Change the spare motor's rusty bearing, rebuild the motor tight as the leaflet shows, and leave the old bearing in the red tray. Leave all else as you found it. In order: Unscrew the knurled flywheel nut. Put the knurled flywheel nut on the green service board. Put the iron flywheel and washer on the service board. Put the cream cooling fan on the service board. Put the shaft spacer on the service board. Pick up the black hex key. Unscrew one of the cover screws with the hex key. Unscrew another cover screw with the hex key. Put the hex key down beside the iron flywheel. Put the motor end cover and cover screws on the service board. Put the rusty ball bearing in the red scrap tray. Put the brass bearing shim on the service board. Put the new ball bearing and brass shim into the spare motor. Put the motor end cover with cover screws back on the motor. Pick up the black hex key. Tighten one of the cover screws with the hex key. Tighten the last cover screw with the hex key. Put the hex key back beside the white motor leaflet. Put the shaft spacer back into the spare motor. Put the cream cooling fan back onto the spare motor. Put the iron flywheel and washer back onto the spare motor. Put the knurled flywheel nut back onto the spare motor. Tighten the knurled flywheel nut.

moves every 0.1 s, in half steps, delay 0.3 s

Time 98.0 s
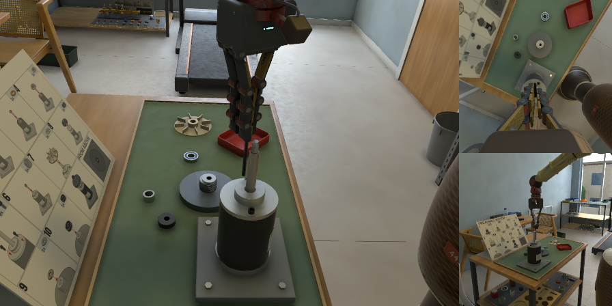C535 R510576379500600500584500554003e604461386

hold
R502498501
R502498504
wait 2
R503496500
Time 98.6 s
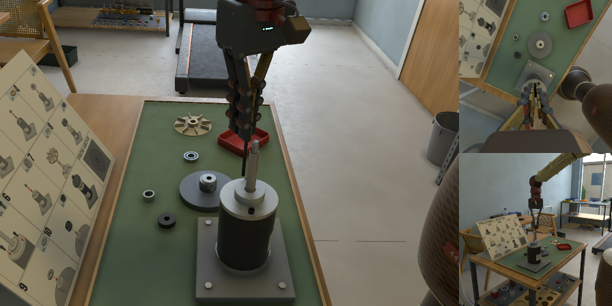C535 R510577379500600500584500554003e604461386

hold
R506500502
R515508507
R517516508
R511516506
R503510503502500501500
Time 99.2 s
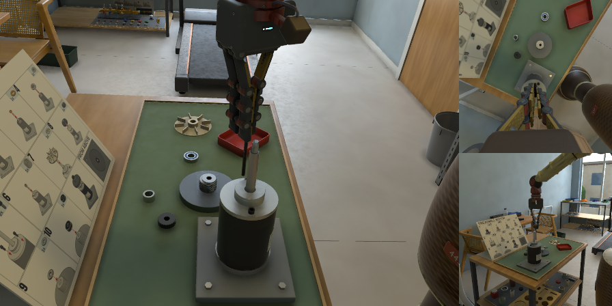C535 R510577379500600500584500554003e604461386

R502504501
hold
hold
R500500500502456501500e494512498
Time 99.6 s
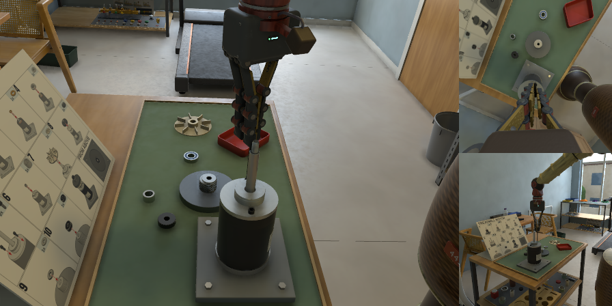C535 R512580380500600499584500554004e605462386

R498500496502412501500
R498500493502392501500
R499500494500390500500
R501500493500390500500
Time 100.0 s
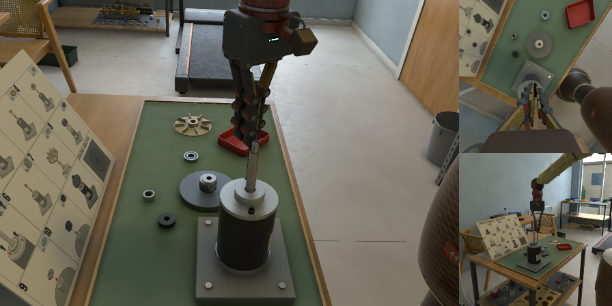C535 R512580380500600500577500564003e605462386

R502500494500390500500
R503500493502390501500
R505498494500400500500
R503492497500450500500
